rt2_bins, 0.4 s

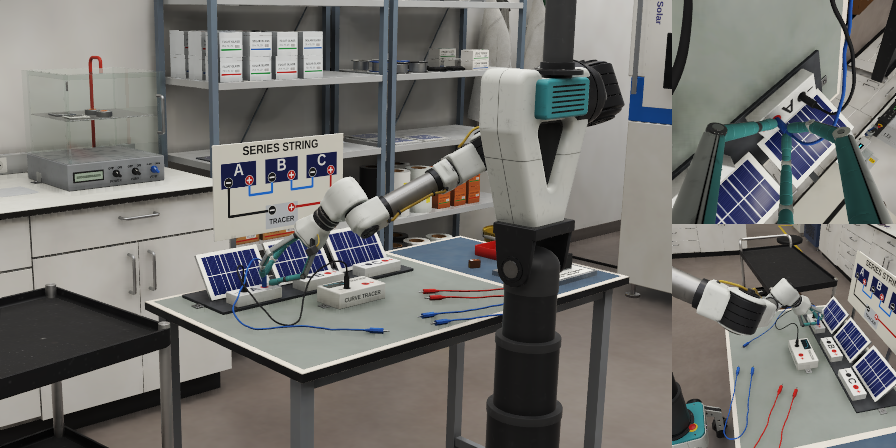R 735 9 66, 65 27 -71, 65 28 70, 14, tips 0 -18 199, 7 8 198, -8 9 199. Base. Camera -959 1460 687, 69 -69 -22, -70 -71 1

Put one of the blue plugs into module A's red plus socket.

0 131 129 135 128 128 128 243 128 128 128 128 130 129 128 131 129 128 128 128
